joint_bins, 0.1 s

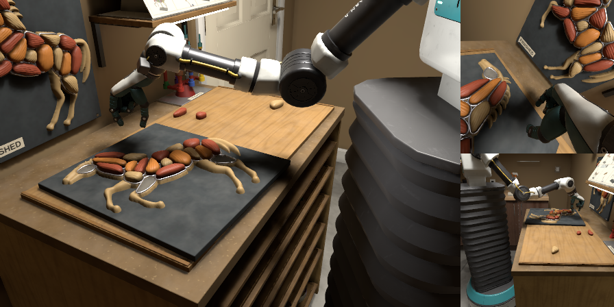R joints 30 18 75 11 -69 7, 593 -383 90, 0 -1 -100, 98 -19 1, 27, tips 15 18 124, 15 75 125, 6 43 74, -10 40 66, -21 39 59. Torso joints 443. Base. Camera 358 500 471, -1 -88 -47, -100 2 -1

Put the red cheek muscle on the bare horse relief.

119 139 137 137 129 133 33 129 138 126 129 118 126 129 128 127 128 128 126 128 128 127 128 128 128 128
